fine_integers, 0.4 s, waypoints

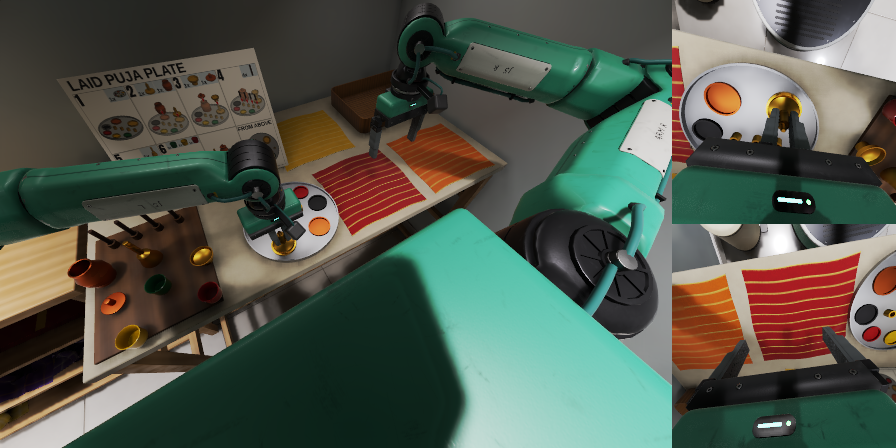R 430 -399 907, 0 0 -100, 0 100 0, 110. L 395 -66 807, 0 0 -100, 1 100 0, 15. Base. Head -32 57. Camera 114 -39 1260, 46 -28 -84, -53 -85 0
43031,-39912,90716,-3,-31397,-36,11000,39545,-6581,80710,124,31383,14,1492,0,0,0,-5547,9962

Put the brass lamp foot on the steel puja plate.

43030,-39904,90692,-3,-31400,-41,11000,39574,-6564,79756,122,31381,9,23,10,14,-4,-5547,9962
